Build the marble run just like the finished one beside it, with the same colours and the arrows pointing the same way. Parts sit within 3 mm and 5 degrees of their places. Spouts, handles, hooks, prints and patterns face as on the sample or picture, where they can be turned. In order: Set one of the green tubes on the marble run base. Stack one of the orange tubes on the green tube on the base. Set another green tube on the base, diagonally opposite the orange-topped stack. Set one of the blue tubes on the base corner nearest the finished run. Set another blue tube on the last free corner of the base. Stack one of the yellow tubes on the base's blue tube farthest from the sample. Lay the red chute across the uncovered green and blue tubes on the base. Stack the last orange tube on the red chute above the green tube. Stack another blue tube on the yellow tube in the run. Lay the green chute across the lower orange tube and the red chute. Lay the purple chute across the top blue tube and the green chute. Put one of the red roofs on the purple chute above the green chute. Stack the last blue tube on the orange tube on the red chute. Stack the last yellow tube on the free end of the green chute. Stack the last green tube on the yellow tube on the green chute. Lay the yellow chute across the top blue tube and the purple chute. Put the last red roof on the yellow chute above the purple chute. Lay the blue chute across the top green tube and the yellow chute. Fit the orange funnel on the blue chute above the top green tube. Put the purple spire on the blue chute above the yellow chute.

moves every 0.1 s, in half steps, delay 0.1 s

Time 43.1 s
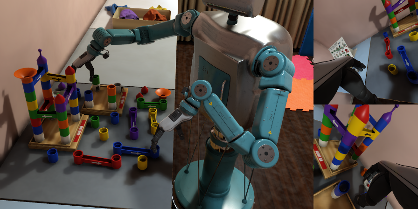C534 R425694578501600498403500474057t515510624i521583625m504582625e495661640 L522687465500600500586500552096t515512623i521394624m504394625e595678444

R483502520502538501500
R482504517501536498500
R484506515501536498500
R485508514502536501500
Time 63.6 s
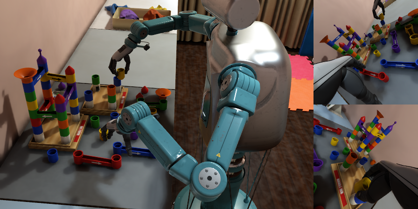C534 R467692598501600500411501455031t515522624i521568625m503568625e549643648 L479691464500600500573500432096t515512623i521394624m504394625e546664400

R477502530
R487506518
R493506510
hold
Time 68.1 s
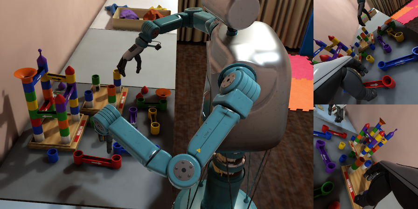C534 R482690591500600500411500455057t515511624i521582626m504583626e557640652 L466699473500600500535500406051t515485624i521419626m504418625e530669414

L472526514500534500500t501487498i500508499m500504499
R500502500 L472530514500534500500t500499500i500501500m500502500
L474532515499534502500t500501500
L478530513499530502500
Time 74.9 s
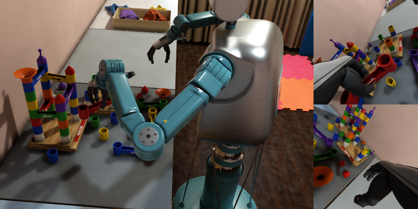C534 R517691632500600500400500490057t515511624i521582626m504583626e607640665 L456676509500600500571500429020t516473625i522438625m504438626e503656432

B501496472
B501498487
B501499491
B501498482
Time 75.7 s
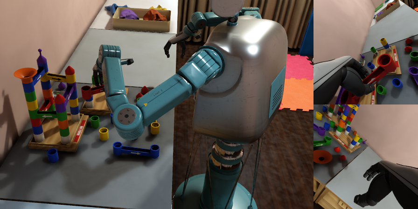C534 R538691649500600500400500509057t515511624i521582626m504583626e633640665 L456676540500600500556500417020t516473625i522438625m504438626e488656455

B506491430
B506491431
L500500500t501489497i499506498 B505492436
B505494444
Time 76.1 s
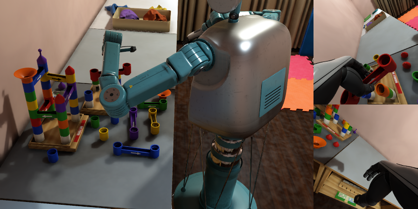C534 R564691663500600500404500529057t515511624i521582626m504583626e660640659 L461676574500600500538500408020t516473625i522438625m504438626e474656484

B504495455
B503496468
B501498484
hold
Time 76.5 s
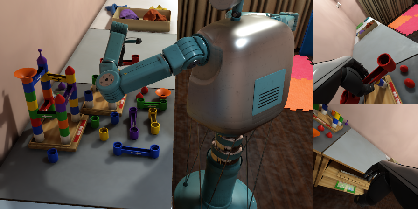C534 R583691669500600500410500543057t515511624i521582626m504583626e678640652 L468676596500600500525500403019t516472624i521438625m504438626e469656505

hold
hold
hold
hold
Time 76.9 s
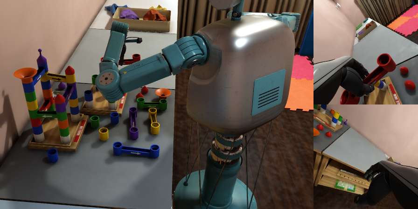C534 R584691669500600500410500543057t515511624i521582626m504583626e679640651 L468676596500600500524500403019t516472624i521438625m504438626e469656506

hold
L488502496500492500500
L473502492500484500500
L463504490500476500500
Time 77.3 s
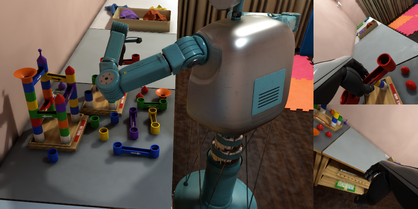C534 R584691669500600500410500543057t515511624i521582626m504583626e679640651 L467677596500600500527500404019t516472624i521438625m504438626e469656506

L458506489500470500500
L458508489500466500500
L460508487500464500500
L461508488500462500500
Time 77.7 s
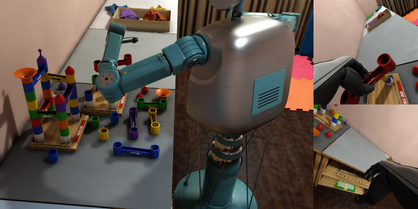C534 R584691669500600500410500543057t515511624i521582626m504583626e679640651 L458678594501600500548500412019t516472624i521438625m504438626e469655504

L464508488500462500500
L467508490499464502500
L467510490499464502500
L466512492500462500500
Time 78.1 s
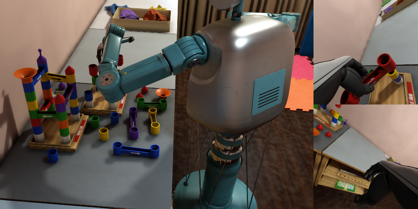C534 R584691669500600500410500543057t515511624i521582626m504583626e679640651 L451680591500600500570500428019t516472624i521438625m504438626e469656504

L467514490500462500500
L469516492500464500500
L469516494499464502500
L469518494499464502500
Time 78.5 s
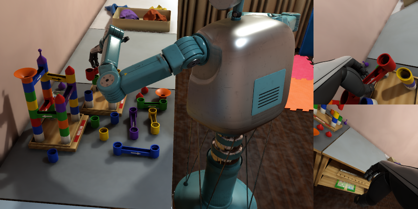C534 R584691669500600500410500543057t515511624i521582626m504583626e679640651 L444683589501600500587499450019t516472624i521438625m504438626e470659507

L469522494500462500500
L471528496500462500500
L470530497499464502500
L474528498499470502500
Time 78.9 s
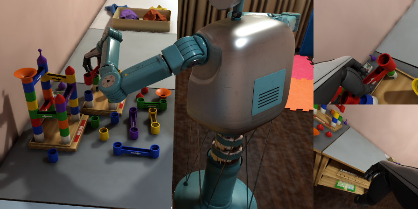C534 R584691669500600500410500543057t515511624i521582626m504583626e679640651 L437688588501600500597499476019t516472624i521438625m504438626e470662512

L480526497502476501500
L487522498502482501500
L494518498500488500500
L497512500
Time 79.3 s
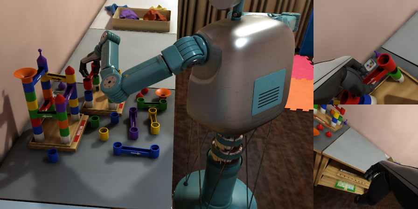C534 R584691669500600500410500543057t515511624i521582626m504583626e679640651 L433693588500600501600500492019t516472624i521438625m504438626e472665516

L500506500500498500500
hold
L500500500
hold
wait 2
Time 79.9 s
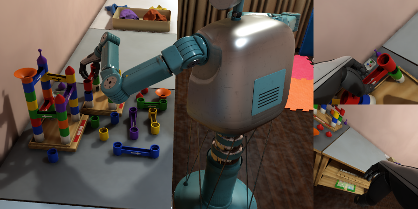C534 R584691669500600500410500543057t515511624i521582626m504583626e679640651 L433695588500600501600500494019t516472624i521438625m504438626e472666516

L502504501496500499500
L500508503493502500500
L500512503493502500500
L500516500
L500518500
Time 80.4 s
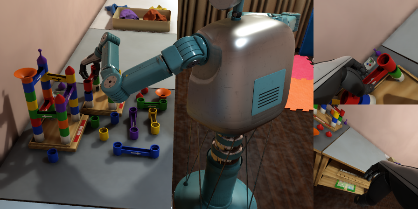C534 R584691669500600500410500543057t515511624i521582626m504583626e679640651 L433696588501600497600499493019t516472624i521438625m504438626e472666518

L498518499
hold
Lt500490498m500505498
hold
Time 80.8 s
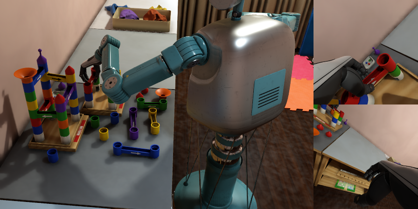C534 R584691669500600500410500543057t515511624i521582626m504583626e679640651 L433699588501600496600499493019t516472624i521438625m504438626e473667518

hold
L500502500t501482495i499511497m500507497
L500506500t502471489i499518493m501511495
L500510500t503466486i499521492m501513494
L501514498
L501516498i500521491
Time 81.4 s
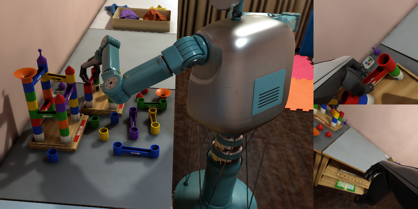C534 R584691669500600500410500543057t515511624i521582626m504583626e679640651 L433700588501600497600499493018t515471624i520439625m505438625e473667518

L502520497
L502526497
L504532498
hold
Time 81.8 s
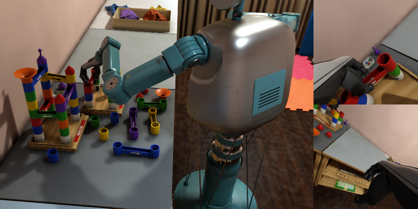C534 R585691669500600500410500543057t515511624i521582626m504583626e679640651 L433701588500600497600500493017t516471624i522439625m505439625e473668517

hold
L501516498t502474491i498516494m500509497
L500504500t501491498i499506498m500503499
L500502500t500501500i500499500m500499500
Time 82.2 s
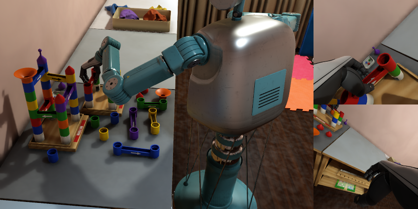C534 R584691669500600500410500543057t515511624i521582626m504583626e679640651 L433701588500600497600500493018t516472624i522439625m505438625e473668517

Lt500501500
Lt500501500i501498500m500498500
Lt500501500i500498500m500498500
Lt500505500i500494500m500494500
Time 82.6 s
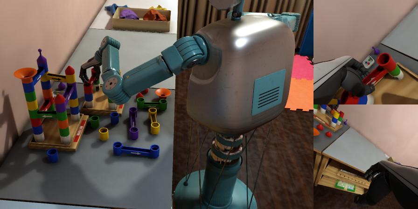C534 R584691669500600500410500543057t515511624i521582626m504583626e679640651 L433701588501600497600499493023t516474624i523436625m505436625e473668517

Lt499511500i499488500m500488500
Lt499514500i499484500m500484500
L500488500i499486500m499486500
L500468500
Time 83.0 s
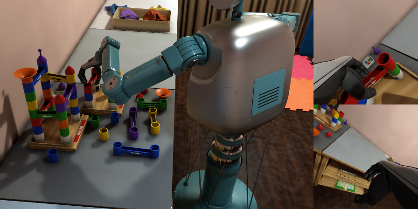C534 R584691669500600500410500543057t515511624i521582626m504583626e679640651 L433701588501600496600499493048t515485625i522423625m505423625e473668517

L491450498
L475442494e483470502
L451454486
L425480476500496500500
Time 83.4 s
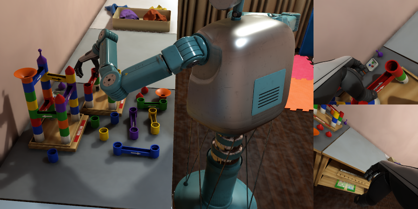C534 R584691670500600500410500543057t515511624i521582626m504583626e679640651 L430690587500600497600499493057t515489624i521417625m504417625e471664518

L410506473502494501500
L408520473502490501500
L410530473502488501500
L416540472503484502500
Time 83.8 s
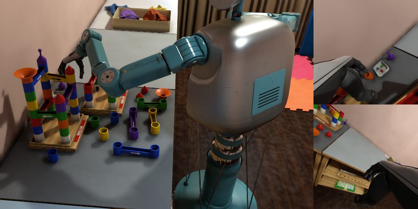C534 R584691669500600500410500543057t515511624i521582626m504583626e679640651 L411692581501600497600499498057t515489624i521417625m504417625e469660518

L420550470503482502500
L421554468503478502500
L432552471503478502500
L445548476502482504500
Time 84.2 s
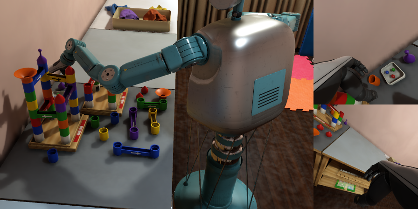C534 R584691669500600500410500543057t515511624i521582626m504583626e679640651 L395702575501600499599499512057t515489624i521417625m504417625e469660524

L462540484500490503500
L477530490500494503500
L488520496
L496512499
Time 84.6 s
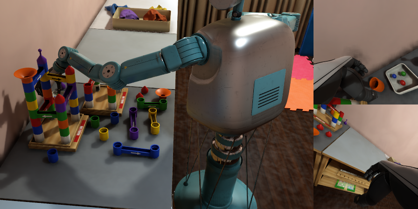C534 R584691669500600500410500543057t515511624i521582626m504583626e679640651 L387709572500600500598500520057t515489624i521417625m504417625e469659530

L500506500
hold
hold
hold
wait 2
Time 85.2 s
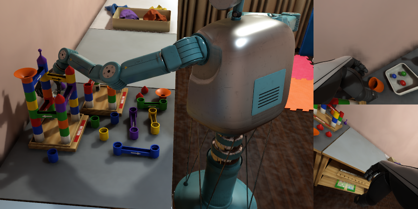C534 R584691669500600500410500543057t515511624i521582626m504583626e679640651 L387710572499600500598500520057t515489624i521417625m504417625e469660530

L497518500t500494500i500505500m500505500
L496536499500498497500
L497546500i500505500m500505500
L499542502t500496500i500505500m500505500
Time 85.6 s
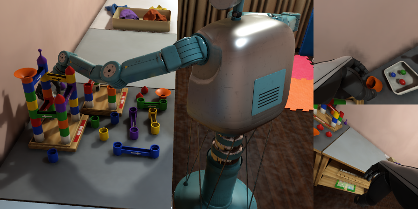C534 R584691669500600500410500543057t515511624i521582626m504583626e679640651 L387715572501600500598499520048t515485624i521421625m504421625e470660532

L500534500t500496500i500505500m500505500
L500526500t500496500i500505500m500505500
L500516500t500496500i500505500m500505500
Lt500496500i500505500m500505500
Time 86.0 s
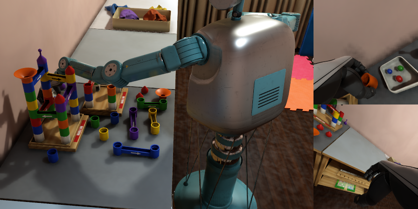C534 R584691669500600500410500543057t515511624i521582626m504583626e679640651 L387722572501600500598499521038t515480625i521427625m504427625e471661536

Lt500496500i500505500m500505500
Lt500500499i499500500m500505500
Li500499500m500505500
Lt500493499i500504499m500501500
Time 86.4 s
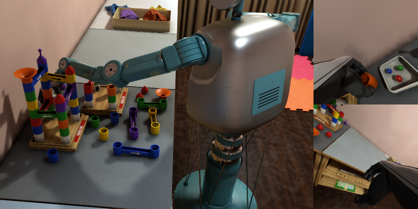C534 R584691669500600500410500543057t515511624i521582626m504583626e679640651 L387722572501600500598499521034t515480624i521430626m504432625e471661537

Lt501486498i500508498m500501499
L500490500t501490499i500506499m500500499
L500470500t501491499m500502499
L503450510t501490498i499507498m500504498
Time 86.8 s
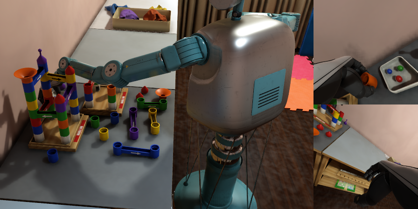C534 R584691669500600500410500543057t515511624i521582626m504583626e679640651 L387721572501600500598499520032t515477624i521430625m504431625e471661536

L511438526t501489498
L522442551t501488498i499509499
L529456574i500509498
L536470589500502500500t501487497
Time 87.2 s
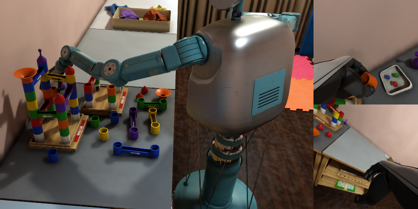C534 R584691669500600500410500543057t515511624i521582626m504583626e679640651 L390709579500600500598500520031t515477624i521431626m504432625e470659535

L539476592500508500500m501504499e508488549
L542480591500514500500e510488547
L542482591500518500500t501486497e514488548
L544482591500520500500i499509498e516490549
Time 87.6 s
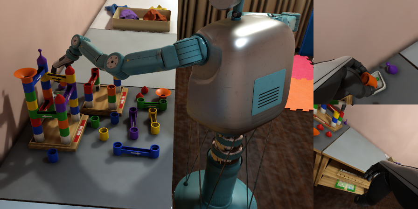C534 R584691669500600500410500543057t515511624i521582626m504583626e679640651 L398704599500600500599500514031t515477624i521431625m504432625e472657546

L546480589500522500500m500505499e516490545
L552474584500522500500i499510498
L558468576500520500500t501485497
L563462570500520500500
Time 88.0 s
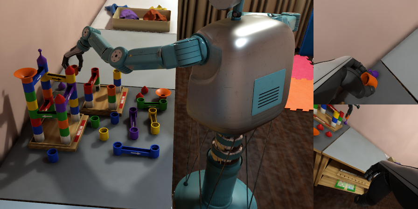C534 R584691669500600500410500543057t515511624i521582626m504583626e679640651 L408699617500600500600500498031t515477624i521431625m504432625e475655555

L562454564500518500500
L558450566501516498500t501484496i500511497
L552452571501516498500
L543458570500514500500
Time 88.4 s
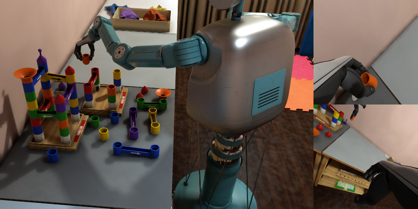C534 R584691669500600500410500543057t515511624i521582626m504583626e679640651 L421690631500600500599500485030t515477624i521431625m504432625e478654561

L533466562500508500500
L520478543500504500500
L508490519
hold
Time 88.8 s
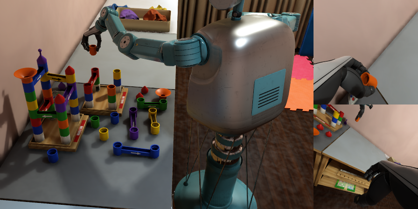C534 R584691670500600500410500543057t515511624i521582626m504583626e679640651 L427683642500600500598500480030t515477624i522431625m504432625e483646571

hold
hold
B500500501
B497503510
B491509526
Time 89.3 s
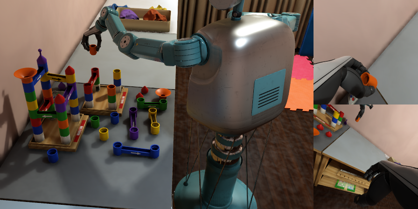C534 R584691669500600500410500543057t515511624i521582626m504583626e678640652 L427683642500600500598500480030t515477624i522431625m504432625e483646572

B485515544
B481518556
L498500499 B479520562
B479520561
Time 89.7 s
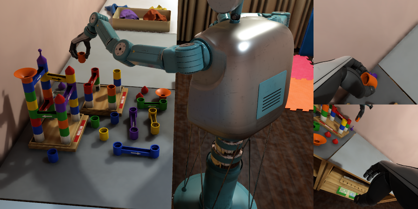C534 R567691659500600500405500532057t515511624i521582626m504583626e663640652 L415683613500600500600500492030t515477624i522431625m504432625e479646550

B481517553
B486513540
B493507523
hold
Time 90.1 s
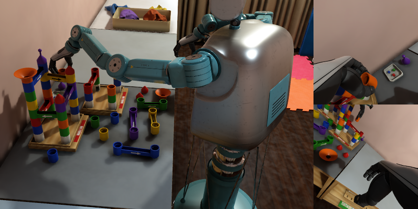C534 R547691641500600500401500516057t515511624i521582626m504583626e643640650 L404683571500600500600500508030t515477624i522431625m504432625e478646519

hold
hold
hold
hold
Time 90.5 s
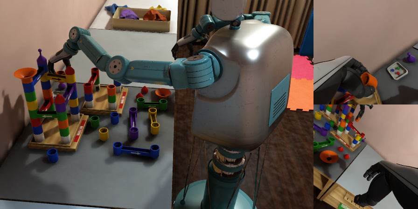C534 R546691640500600500401500515057t515511624i521582626m504583626e641640650 L403683569500600500600500509030t515477624i522431625m504432625e478646518

hold
hold
L515498516500502500500
L531496536500504500500
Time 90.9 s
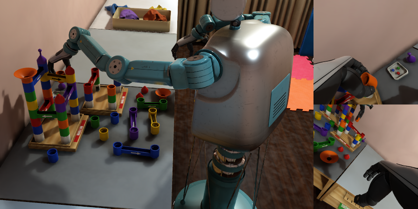C534 R546691640500600500401500515057t515511624i521582626m504583626e641640650 L404683569500600500600500509030t515477624i522431625m504432625e478646518

L547496558500512500500
L556496572500520500500
L564498581500528500500
L566498585500532500500
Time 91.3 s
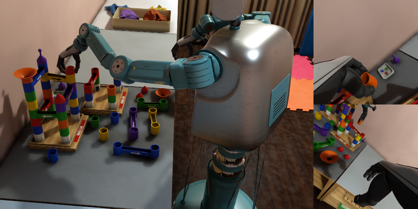C534 R546691640500600500401500515057t515511624i521582626m504583626e641640650 L412683579500600500600500501030t515477624i522431625m504432625e480648522

L568496586498532499500
L568492583498530499500
L559492572501524498500
L545498556501518498500
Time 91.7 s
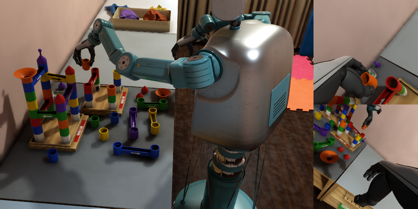C534 R546691640500600500401500515057t515511624i521582626m504583626e641640650 L428682599500600499597500476030t515477624i522431625m504432625e486648529

L531506538500512500500
L519510524500508500500
L509510512
L504506505
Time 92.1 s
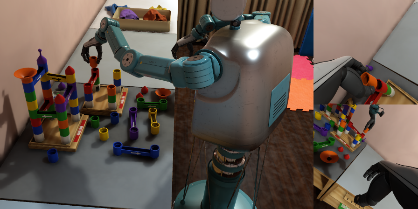C534 R546691640500600500401500515057t515511624i521582626m504583626e641640650 L434683606501600499595499468030t515477624i522431625m504432625e489647534

hold
hold
Lt502484496i499511497m500506498
hold
hold
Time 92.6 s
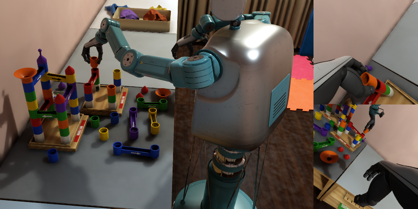C534 R546691640500600500401500515057t515511624i521582626m504583626e641640650 L434683607501600499595499468030t515477624i522431625m504432625e490647534

L501504498503500500500
L501508498
L501514498503500500500
L502516501
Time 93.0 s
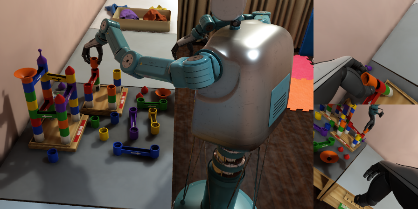C534 R546691640500600500401500515057t515511624i521582626m504583626e641640650 L434684607501600501595499468030t515477624i521431625m504432625e489648534

L502518501
L500516500
L500512500
hold
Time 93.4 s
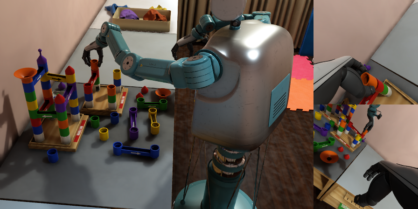C534 R546691640500600500401500515057t515511624i521582626m504583626e641640650 L435687607501600501595500468030t515477624i521431625m504432625e490650533

hold
hold
L500508500t503475493i499516495m501508497
L500514500t504467489i499522493m501511496
L501520498
